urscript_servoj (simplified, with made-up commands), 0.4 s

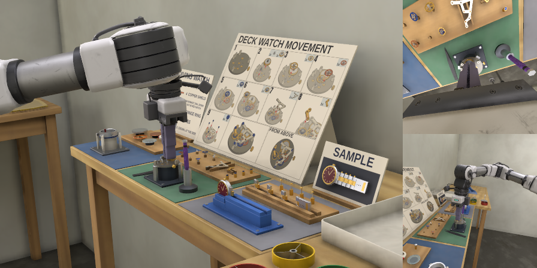R joints 32 100 -92 112 -81 85 72, 662 190 900, 0 0 -100, 13 -99 0, 3. Torso joints 610. Base. Camera 369 -1132 1281, 26 93 -25, 96 -28 -5
servoj([0.5511, 1.7486, -1.6059, 1.9466, -1.4212, 1.4756, 1.2550])
rq_move(249)
set_torso([0.610])
set_base([0.000, 0.000, 0.0000])

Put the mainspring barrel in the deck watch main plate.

rq_move(214)
